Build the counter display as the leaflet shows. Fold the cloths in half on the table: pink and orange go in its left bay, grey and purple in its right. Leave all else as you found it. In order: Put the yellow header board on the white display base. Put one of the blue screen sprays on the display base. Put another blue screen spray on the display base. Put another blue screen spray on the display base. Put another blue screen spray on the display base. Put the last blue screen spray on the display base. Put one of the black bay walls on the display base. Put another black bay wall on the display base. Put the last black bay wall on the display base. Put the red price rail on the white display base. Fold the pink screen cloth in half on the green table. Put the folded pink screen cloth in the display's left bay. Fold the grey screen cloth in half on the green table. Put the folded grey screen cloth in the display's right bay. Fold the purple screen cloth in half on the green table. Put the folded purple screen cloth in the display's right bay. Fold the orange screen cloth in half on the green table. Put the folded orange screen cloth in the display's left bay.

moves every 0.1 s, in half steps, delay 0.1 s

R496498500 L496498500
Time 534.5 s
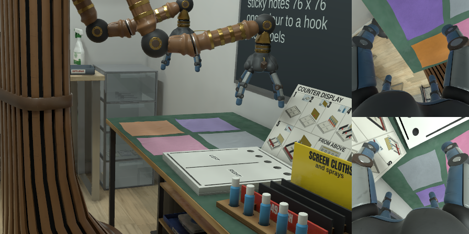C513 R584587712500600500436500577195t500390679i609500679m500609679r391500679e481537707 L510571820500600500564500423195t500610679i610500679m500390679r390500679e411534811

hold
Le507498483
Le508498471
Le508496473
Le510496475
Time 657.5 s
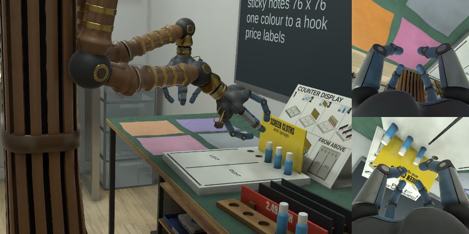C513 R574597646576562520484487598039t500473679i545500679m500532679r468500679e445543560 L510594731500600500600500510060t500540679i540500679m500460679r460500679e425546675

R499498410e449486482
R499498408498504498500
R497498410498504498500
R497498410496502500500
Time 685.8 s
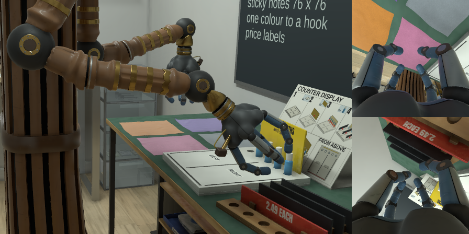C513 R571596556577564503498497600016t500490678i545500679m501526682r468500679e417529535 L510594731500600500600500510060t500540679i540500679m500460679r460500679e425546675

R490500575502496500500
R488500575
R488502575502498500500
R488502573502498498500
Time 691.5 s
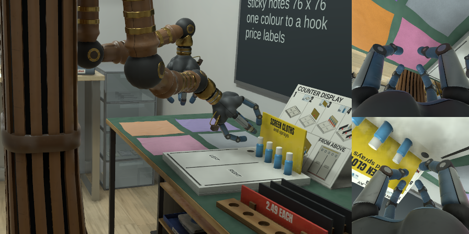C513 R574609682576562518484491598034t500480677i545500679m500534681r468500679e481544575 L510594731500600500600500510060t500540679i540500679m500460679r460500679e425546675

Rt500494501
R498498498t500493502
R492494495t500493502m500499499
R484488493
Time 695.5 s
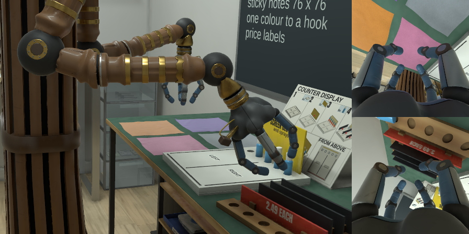C513 R570594540561579502500498600044t500468679i545500679m500532679r468500679e423532534 L510594731500600500600500510060t500540679i540500679m500460679r460500679e425546675

R506496422498504504500
R505498432
R504496444498502502500
R501496456498502502500
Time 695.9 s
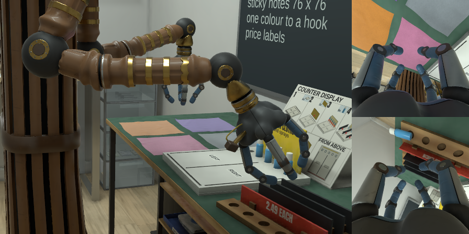C513 R572593522559581499502499600044t500468679i545500679m500532679r468500679e426533531 L510594731500600500600500510060t500540679i540500679m500460679r460500679e425546675

R500498468
R500498478
R499496488
R498498498
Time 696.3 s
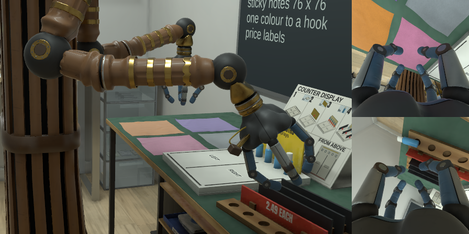C513 R572593514558581499503499600044t500468679i545500679m500532679r468500679e428533530 L510594731500600500600500510060t500540679i540500679m500460679r460500679e425546675

hold
R498498502500500502500
R498498500
hold
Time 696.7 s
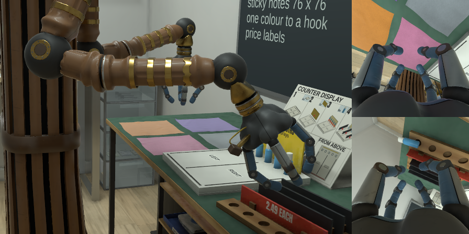C513 R572593514557582498503500600044t500468679i545500679m500532679r468500679e429533530 L510594731500600500600500510060t500540679i540500679m500460679r460500679e425546675

hold
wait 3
R498498504
hold
hold
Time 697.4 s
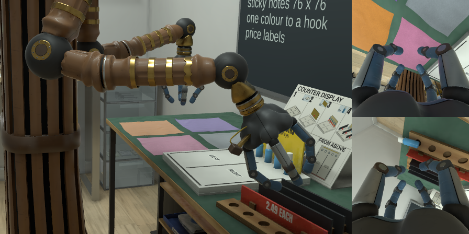C513 R572593514557582498503500600044t500468679i545500679m500532679r468500679e429533530 L510594731500600500600500510060t500540679i540500679m500460679r460500679e425546675

hold
R498502498500500502500t500503500i495500500m500496500r503500500
R500504496502500504500i489500500
R504506494504500506500i488500500
R507508490503500510500i488500500
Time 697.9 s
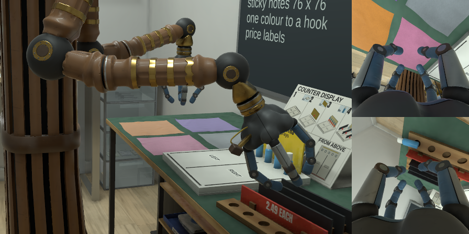C513 R572594514556583499503499600040t500470679i540500679m500530679r470500679e430534530 L510594731500600500600500510060t500540679i540500679m500460679r460500679e425546675

R509510489503500512500t500504498i497500498m500495497r505500498
R509512487505500516500t500501500i499500500m500500499r501500500
R511514485507500519500i498500500m500501500e563524521
R513518483506500521500t500498501i497500501
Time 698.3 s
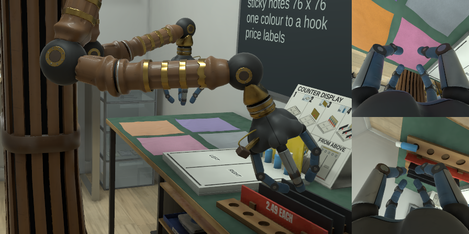C513 R574597511548588502503496600033t500473678i532500678m500526677r473500678e439537531 L510594731500600500600500510060t500540679i540500679m500460679r460500679e425546675

R515518483506500523500
R515516483506500523500
R511514487505500518500
R511510487503500514500
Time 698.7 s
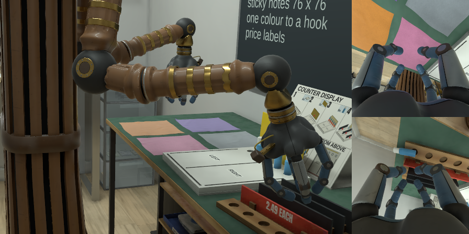C513 R578601508533594508504490599037t500471679i529500679m500528678r472500678e457542538 L510594731500600500600500510060t500540679i540500679m500460679r460500679e425546675

R509510487501500514500
R500512496501500512500e555506536
R496512500501502510500e519498493
R500504494500502506500e510494473
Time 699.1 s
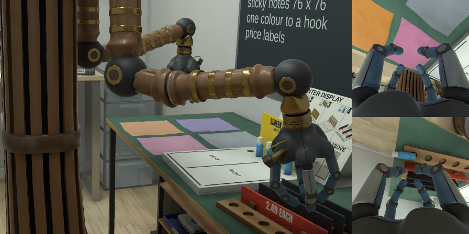C513 R579604506523597512505487599037t500471679i529500679m500528678r472500678e472545547 L510594731500600500600500510060t500540679i540500679m500460679r460500679e425546675

R504500494500500504500e509494467
R504502494502500506500e505492458
R504504496502500506500e504490452
R504504494502500506500e504488446
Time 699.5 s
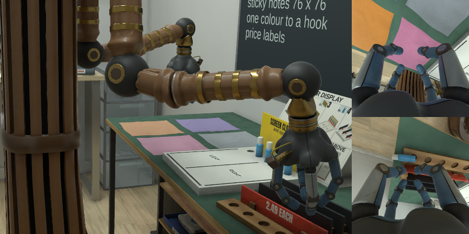C513 R580606505518598513506486599037t500471679i529500679m500528678r472500678e473543540 L510594730500600500600500510060t500540679i540500679m500460679r460500679e425546675

R507510488505500510500e512478421
R509516485507498517500e528464398
R513518483507498519500e545458405
R515518481508500521500e558460426
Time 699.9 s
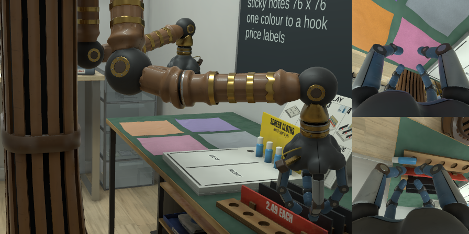C513 R581609503508598516507484598037t500471679i529500679m500528678r472500678e476538522 L510594731500600500600500510060t500540679i540500679m500460679r460500679e425546675

R515518483508500521500e565462441
R513516485507500519500
R511516485507500519500
R509514485507500517500
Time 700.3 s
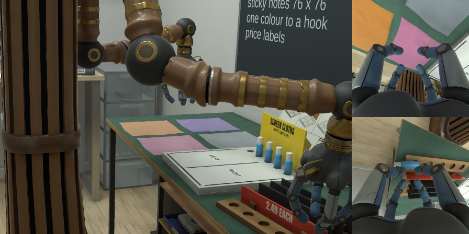C513 R585613499492597522510479597037t500471679i529500679m500528678r472500678e490529508 L510594730500600500600500510060t500540679i540500679m500460679r460500679e425546675

R509510487505500512500
R507508490503500510500
R504504494502500506500
R502502496502500504500
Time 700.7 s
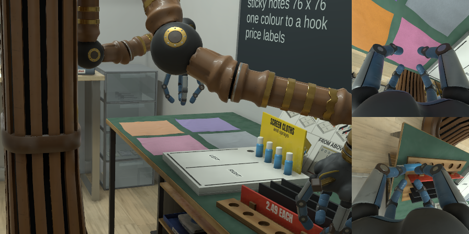C513 R587617496480594526512476596037t500471679i529500679m500528678r472500678e504522503 L510594730500600500600500510060t500540679i540500679m500460679r460500679e425546675

R500500498
hold
hold
hold
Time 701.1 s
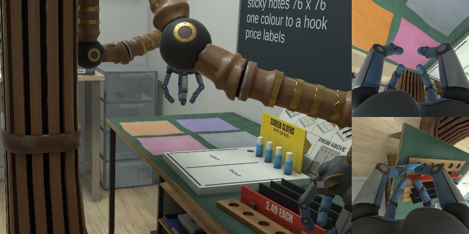C513 R587617495479594527513475596037t500471679i529500679m500528678r472500678e506521502 L510594731500600500600500510060t500540679i540500679m500460679r460500679e425546675

hold
R496502502
R496508502500502500500
R494512502500504500500
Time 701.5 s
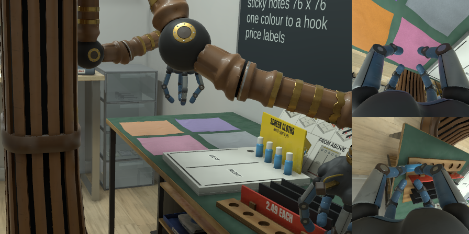C513 R587618495479594527513475596037t500471679i529500679m500528678r472500678e505521502 L510594730500600500600500510060t500540679i540500679m500460679r460500679e425546675

R494514502500506500500
R494518502500506500500
R494518502498506500500
R494512502498506500500
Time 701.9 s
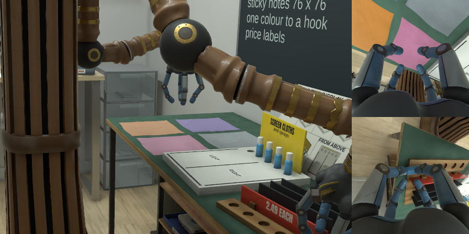C513 R587622495480594528517475595037t500471679i529500679m500528678r472500678e506521503 L510594730500600500600500510060t500540679i540500679m500460679r460500679e425546675

R494508502
hold
hold
hold
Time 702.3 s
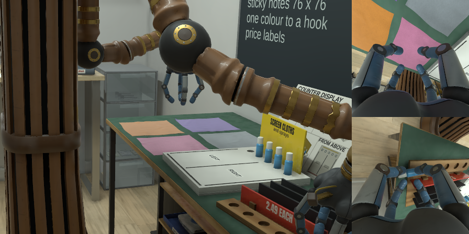C513 R586624495480594528519476595037t500471679i529500679m500528678r472500678e506522504 L510594730500600500600500510060t500540679i540500679m500460679r460500679e425546675

R498498500
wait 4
R496498502502502496500t500497500i503500500m500503500r496500500
R496498500504502494500t500492500i509500500m500509500r491500500
R494498500507500492500t500492500r491500500
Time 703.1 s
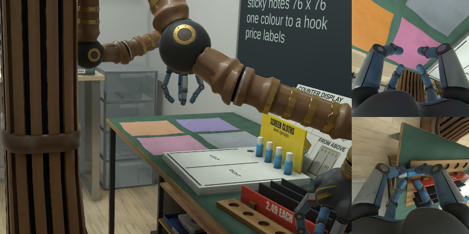C513 R586624495481594529519475595039t500470679i529500679m500529678r471500678e505522504 L510594731500600500600500510060t500540679i540500679m500460679r460500679e425546675

R492498499509500489500
R492500499509500487500
R494500498509500487500
R494498498507500490500
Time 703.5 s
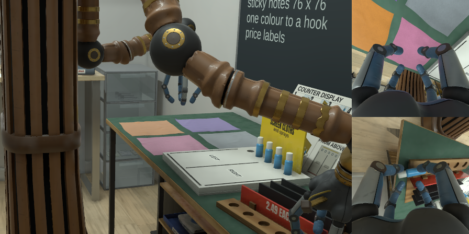C513 R585624495490593535517467593055t500463679i537500679m500537678r462500678e499524504 L510594730500600500600500510060t500540679i540500679m500460679r460500679e425546675

R496498500504500494500
R498504502502500496500
R498510502
R498512502e511502509
